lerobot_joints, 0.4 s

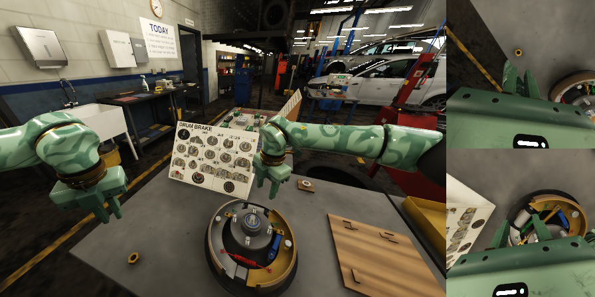R joints 108 30 -102 91 -113 101 89, 517 -143 1022, 1 -2 -100, -87 -50 0, 48. L joints 119 64 -102 125 -114 110 -127, 387 273 1069, 1 0 -100, 47 -89 1, 16. Torso joints 334. Base. Head 0 31. Camera 158 1 1395, 86 0 -51, 0 -100 0
{"right_j1.pos": 107.7, "right_j2.pos": 29.8, "right_j3.pos": -102.2, "right_j4.pos": 91.0, "right_j5.pos": -112.9, "right_j6.pos": 100.6, "right_j7.pos": 89.0, "right_grip.pos": 43, "left_j1.pos": 118.6, "left_j2.pos": 63.9, "left_j3.pos": -101.9, "left_j4.pos": 125.4, "left_j5.pos": -114.2, "left_j6.pos": 110.1, "left_j7.pos": -127.3, "left_grip.pos": 15, "t1.pos": 334.2, "forward.pos": 0.0, "left.pos": 0.0, "turn_left.pos": 0.0, "pan.pos": 0.1, "tilt.pos": 30.6}

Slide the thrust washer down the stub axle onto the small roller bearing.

{"right_j1.pos": 108.4, "right_j2.pos": 32.5, "right_j3.pos": -108.4, "right_j4.pos": 86.2, "right_j5.pos": -118.3, "right_j6.pos": 96.4, "right_j7.pos": 73.6, "right_grip.pos": 51, "left_j1.pos": 118.6, "left_j2.pos": 63.9, "left_j3.pos": -101.9, "left_j4.pos": 125.4, "left_j5.pos": -114.2, "left_j6.pos": 110.1, "left_j7.pos": -127.3, "left_grip.pos": 15, "t1.pos": 334.2, "forward.pos": 0.0, "left.pos": 0.1, "turn_left.pos": 0.0, "pan.pos": 0.1, "tilt.pos": 30.6}
